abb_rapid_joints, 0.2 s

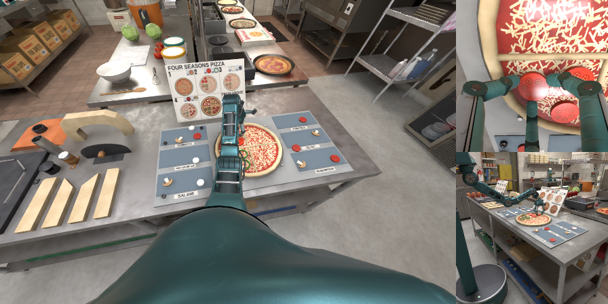R joints 13 47 68 -11 -77 -163, 652 -154 40, 0 0 -100, -86 51 0, 45, tips 0 -30 152, 28 16 152, -26 15 152. Torso joints 626. Base. Head -10 55. Camera 101 -13 650, 56 -10 -82, -18 -98 0
MoveAbsJ [13.0,46.9,68.0,-11.5,-76.7,-163.5], vmax, fine, tool0;
g_MoveTo 45.0;
Set_thumb [0.0,-29.6,152.3];
Set_index [28.5,16.4,151.9];
Set_middle [-25.9,15.0,151.7];
Set_torso [625.7];
Set_base [0.0,0.0,0.0];
Set_head [-10.5,55.0];

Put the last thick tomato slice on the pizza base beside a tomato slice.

MoveAbsJ [13.0,46.8,68.0,-11.5,-76.6,-163.5], vmax, fine, tool0;
g_MoveTo 47.4;
Set_thumb [0.0,-31.6,152.3];
Set_index [29.5,17.4,151.9];
Set_middle [-26.9,15.9,151.7];
Set_head [-10.4,55.0];
